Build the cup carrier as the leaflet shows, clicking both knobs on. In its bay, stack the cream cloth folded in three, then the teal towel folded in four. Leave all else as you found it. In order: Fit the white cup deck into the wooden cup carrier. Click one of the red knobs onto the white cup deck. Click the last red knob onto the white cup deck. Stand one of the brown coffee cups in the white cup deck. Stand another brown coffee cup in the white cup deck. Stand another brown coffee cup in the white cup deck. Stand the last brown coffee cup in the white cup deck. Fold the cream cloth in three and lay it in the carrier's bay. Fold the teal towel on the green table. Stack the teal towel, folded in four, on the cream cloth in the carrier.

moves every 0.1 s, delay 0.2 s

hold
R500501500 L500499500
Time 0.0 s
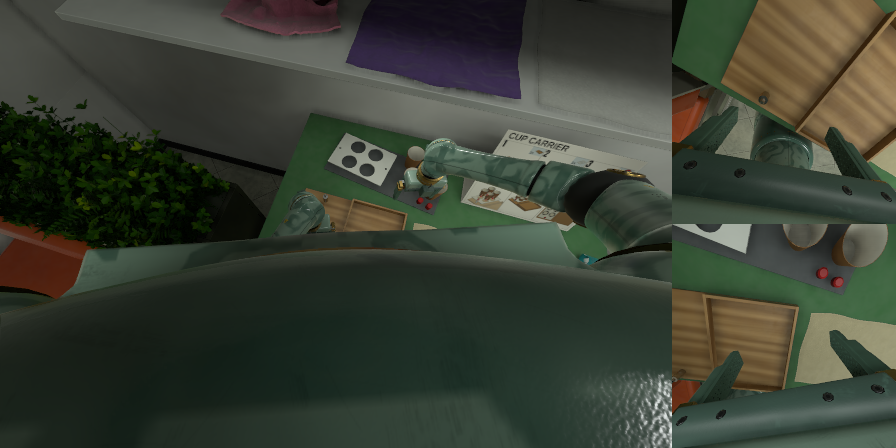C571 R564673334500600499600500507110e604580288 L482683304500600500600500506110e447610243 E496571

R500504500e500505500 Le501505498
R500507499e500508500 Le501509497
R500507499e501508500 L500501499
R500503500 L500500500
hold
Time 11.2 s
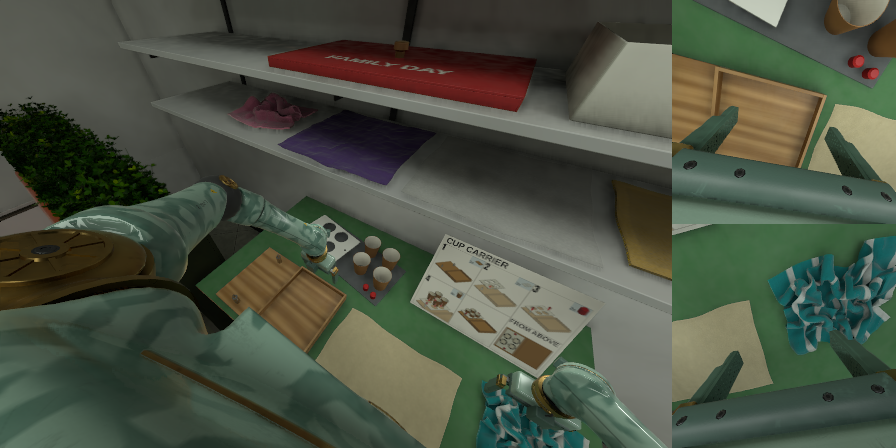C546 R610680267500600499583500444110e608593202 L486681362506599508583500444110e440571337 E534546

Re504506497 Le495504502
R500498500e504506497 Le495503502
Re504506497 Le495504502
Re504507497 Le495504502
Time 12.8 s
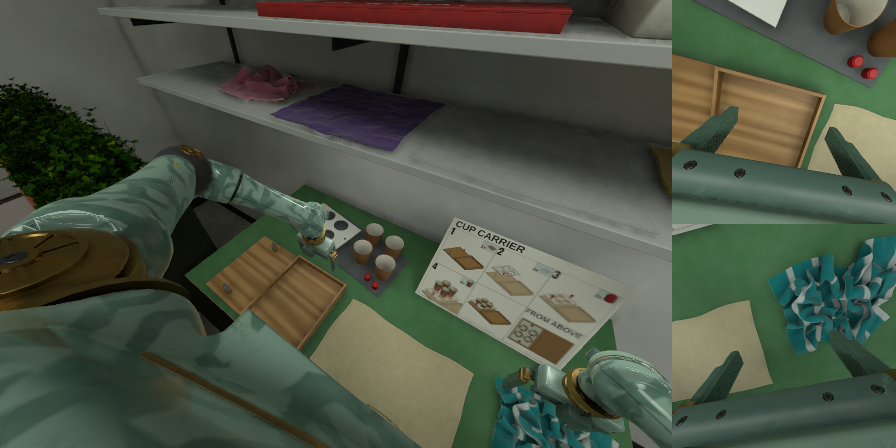C546 R609657266500600500583500444110e615583196 L485657361506599509583500444110e428557340 E534546

Re507512498 Le492511501
Re507512498 Le492511500
Re507512499 Le493512500
R500499499e507512499 Le493512500
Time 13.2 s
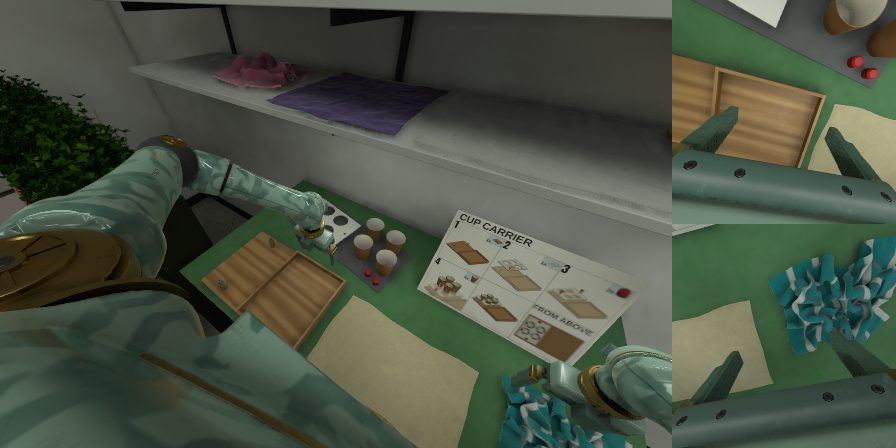C546 R608647265500600500583500444110e618579194 L485648360506599509583500444110e424552339 E534546

Re507512499 Le493513500
Re507512500 Le493513500
Re507512501 Le493513500
Re507513501 Le493514500
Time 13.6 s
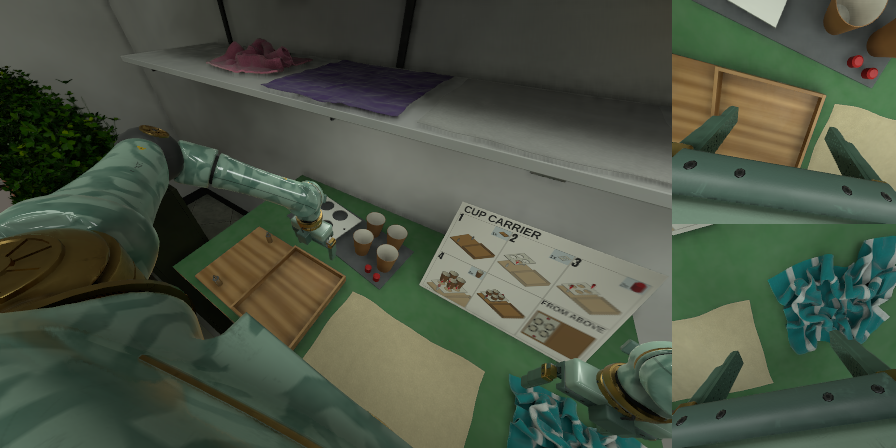C546 R608638263500600500583500444110e620575193 L484639358506599509583500444110e420548338 E534546

Re507512501 Le493515500
Re507512501 Le494515500
Re506512501 Le494515500
Re506511501 Le495514500
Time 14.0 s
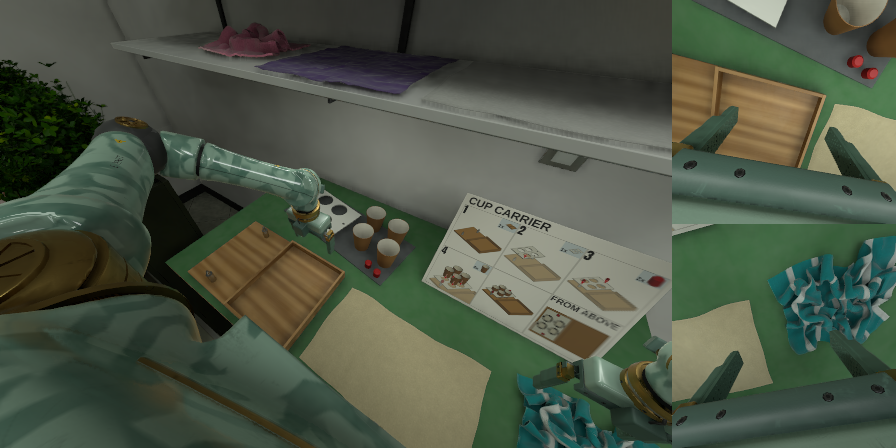C546 R607628262500600500583500444110e622570191 L483629357506599509583500444110e416544336 E534546

Re506511502 Le495514500
Re506511502 L500500499e495515500
Re506511502 Le495515500
Re506510502 Le496515500
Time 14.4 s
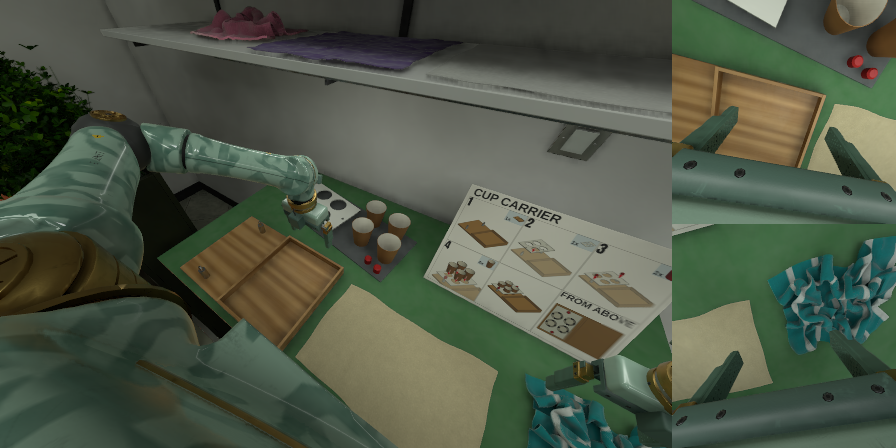C546 R605619260500600500583500444110e623566190 L482620355506599509583500444110e412541334 E534546

Re506510503 Le496515500
R500500499e506510503 Le497515500
Re506511503 Le497516501
Re506511503 Le497517501
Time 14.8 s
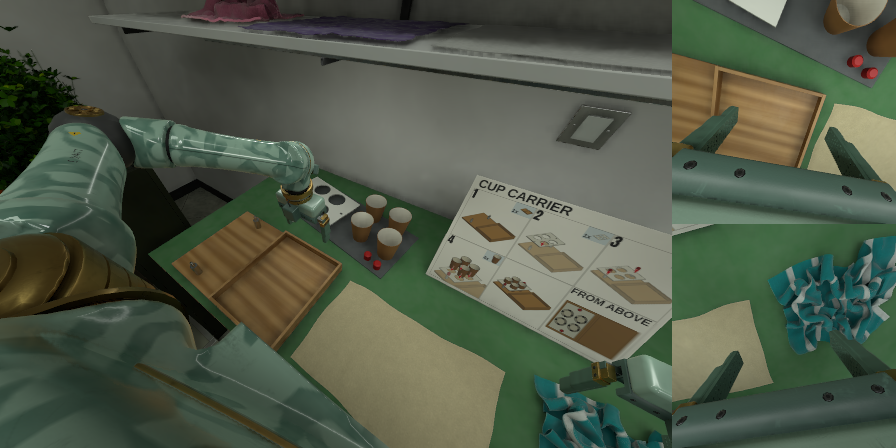C546 R604611258500600500583500444110e624562189 L480612353506599509583500444110e409539332 E534546

Re506511504 Le497517501
Re506511504 Le498517501
R500501500e506511504 L500500499499500500500e498517501
Re506510504 Le498517501
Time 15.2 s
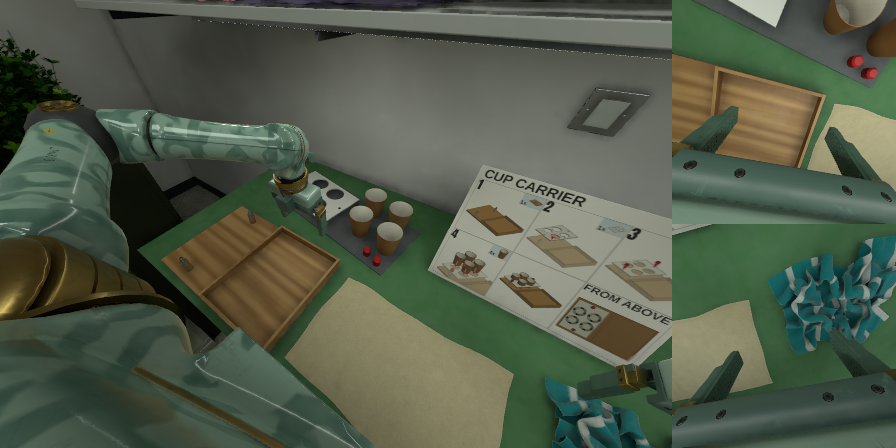C546 R602601255500600500583500444110e625557187 L478602350506599509583500444110e405536329 E534546

Re505509504 Le499516502
Re505508504 Le499514502
Re504507503 L500500500e500512502
Re504507503 Le500511502
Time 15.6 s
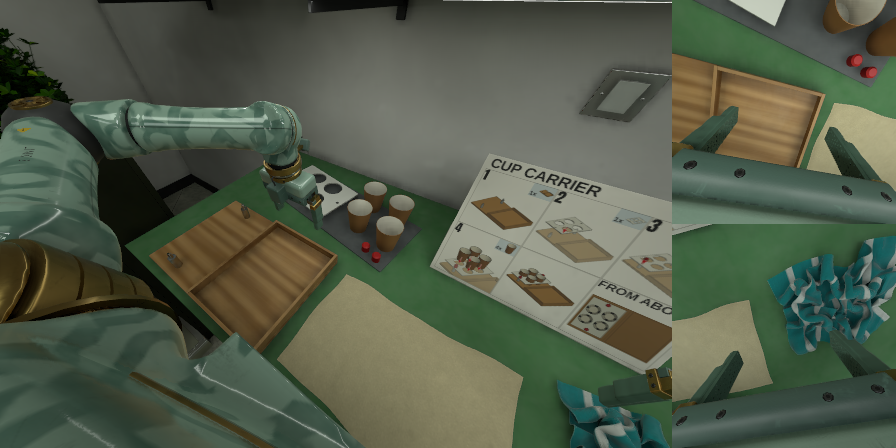C546 R600593252500600500583500444110e625552186 L476594347506600508583500444110e402535327 E534546

Re503506503 Le500510501
R499501499e503506503 Le500510501
Re503505503 L500501500e500509501
Le501508502
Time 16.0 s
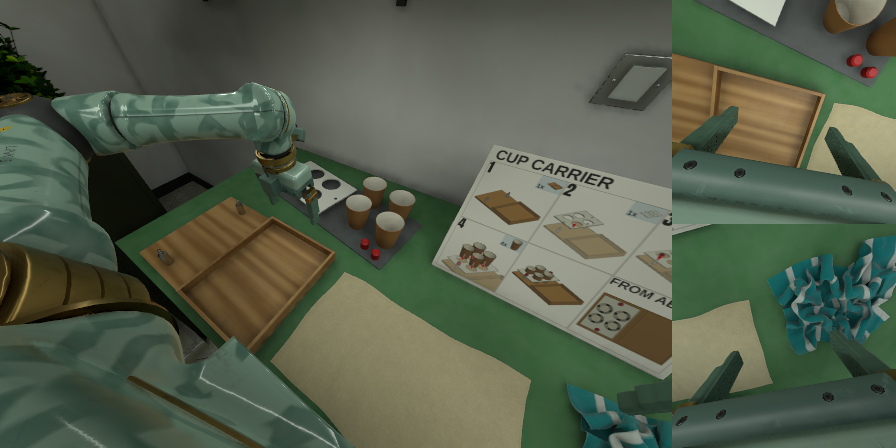C546 R599587250500600500583500444110e625549185 L475588345506600508583500444110e401533325 E534546

R500501500
Re501503502 Le500505501
hold
Re502503502 Le500505501
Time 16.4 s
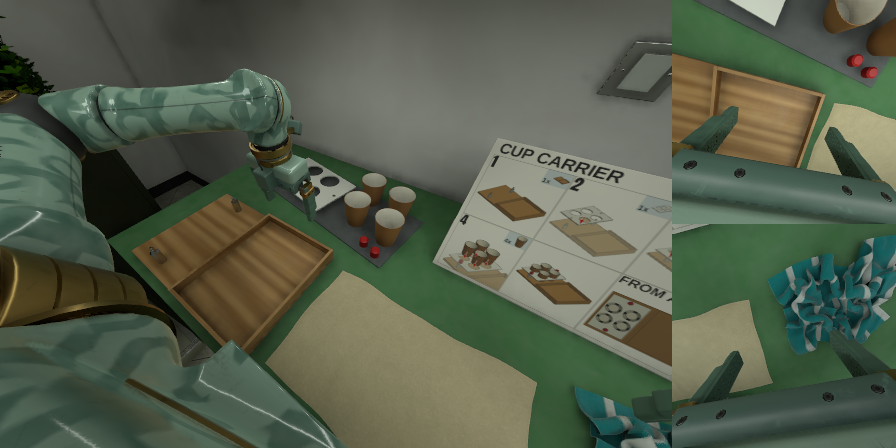C546 R597583249500600500583500444110e625546185 L474584344506600508583500444110e400532324 E534546

hold
hold
hold
hold
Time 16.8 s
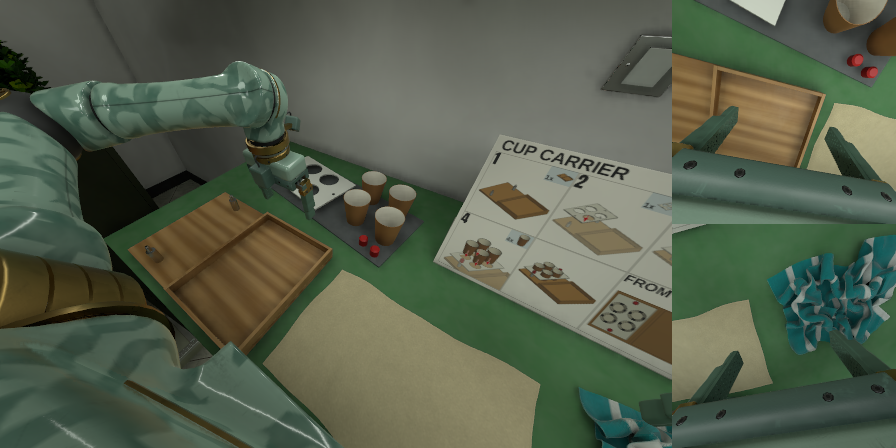C546 R597580248500600499583500444110e625545184 L473581343506600508583500444110e399531323 E534546

hold
hold
L499503507500501500497
L497506517501502499489
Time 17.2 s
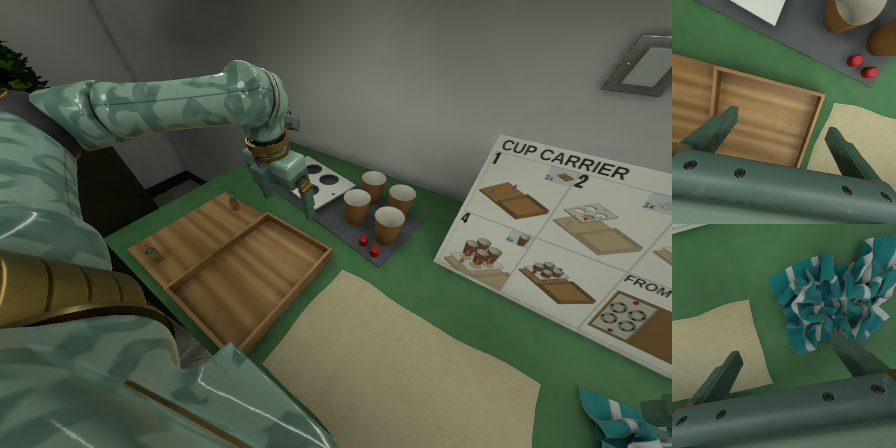C546 R597580248500600499583500444110e625545184 L473581343506600508583500444110e399531323 E534546

L495510532501503499500
L494514545502504499491
L493517553502505498500
L493518557503506498490
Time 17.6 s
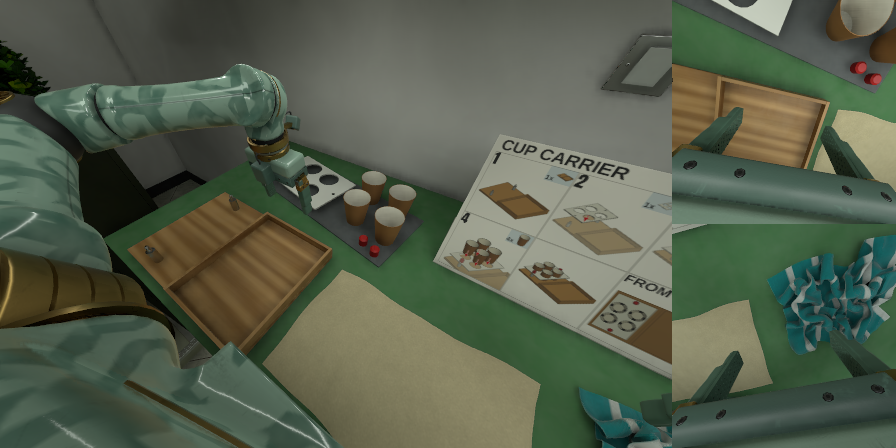C546 R597580248500600500583500444110e625545184 L472584350507599509581500442099e399533324 E534546

L492517558503506498500
L492518559503505498491
L493518559503505498500
L493518558504505498492
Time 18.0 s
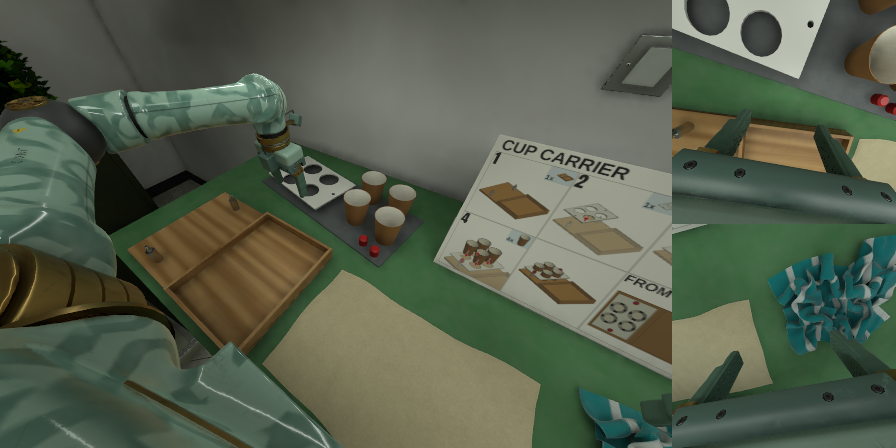C546 R597580248500600500583500444110e625545184 L470591373510599510576499435080e404535327 E534546

L493517555504505499500
L493515551503505499497
L495511539503504499500
L497507526
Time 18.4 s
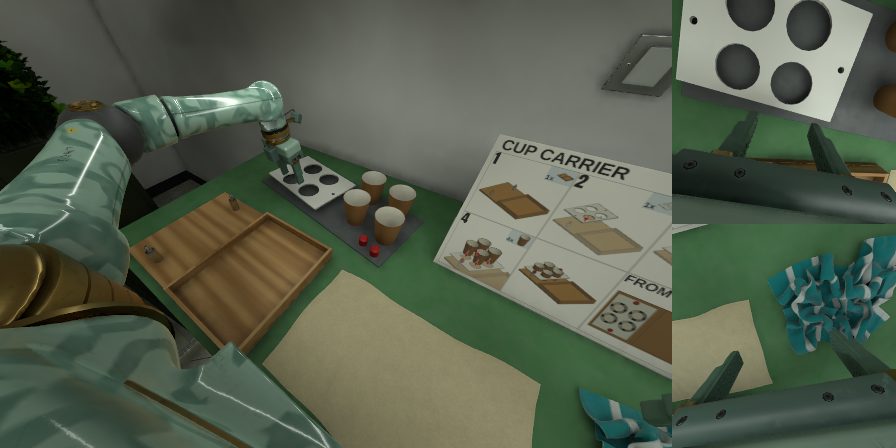C546 R597580248500600500583500444110e625545184 L467599396513598512571499430063e414538333 E534546

L498503512502501499500
L500500504
hold
hold
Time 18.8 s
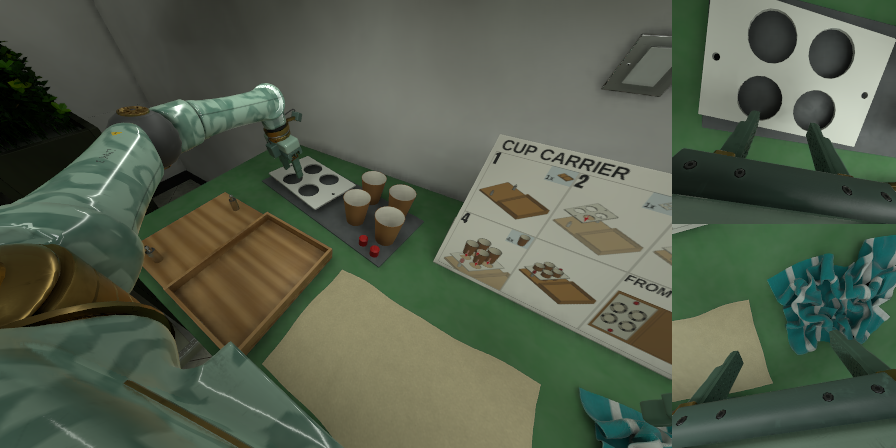C546 R597581248500600499583500444110e625545184 L465603408514598513568500427060e424541337 E534546

hold
hold
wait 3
L501505500
L504512501
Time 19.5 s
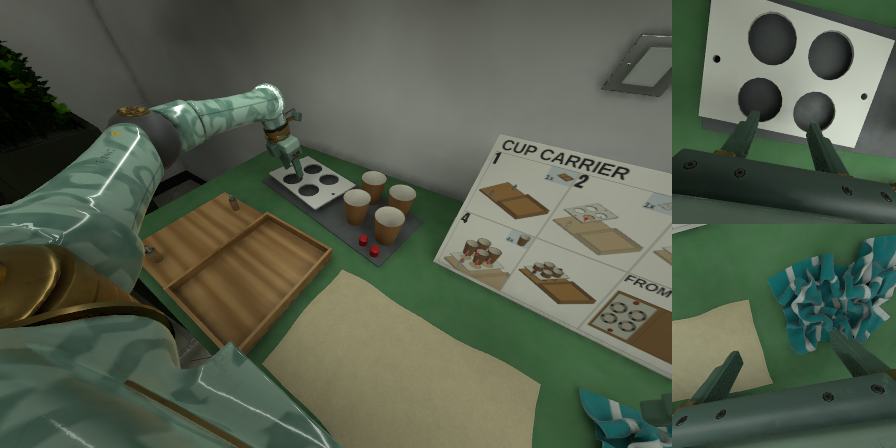C546 R597581248500600499583500444110e625545184 L465602408515598514568500427060e423541337 E534546

L506522502500501501500
L507528503
L507529503500501500500
L505525502e513510502
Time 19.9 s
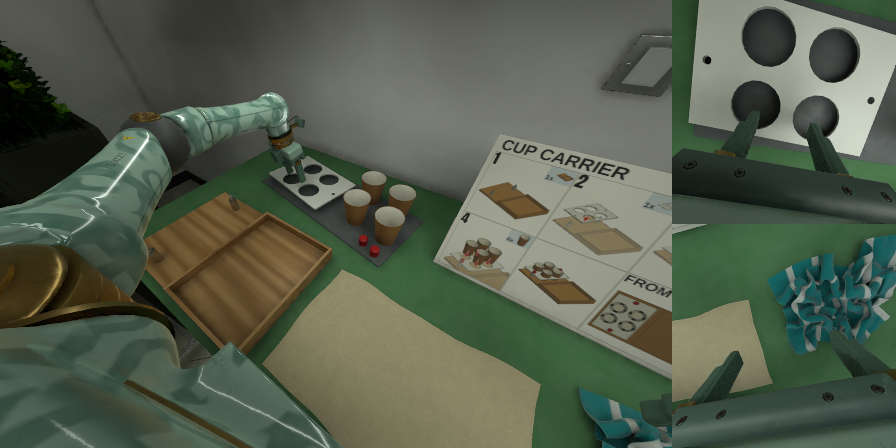C546 R597581248500600499583500444110e625545184 L467609409514598513568500426060e426543338 E534546

L503518502e510506501
L502511501
L501506500
L500501500
